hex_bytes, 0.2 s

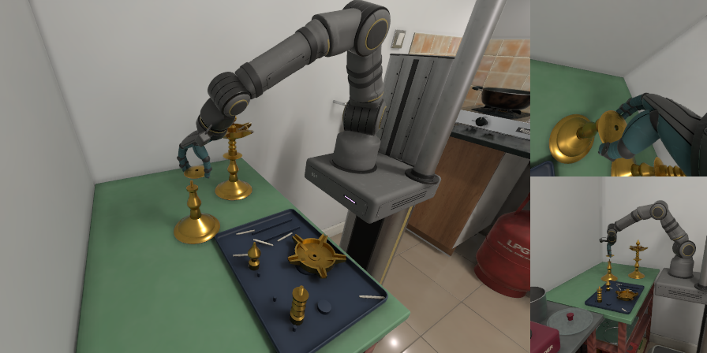R -156 274 521, 4 100 4, -87 1 49, 55, tips 12 9 104, 18 76 105, 4 77 105. Base. Camera 467, 2 48 88, 100 -4 0

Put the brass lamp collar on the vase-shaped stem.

82086B8568008008007F9800800800800800800800800800800800800
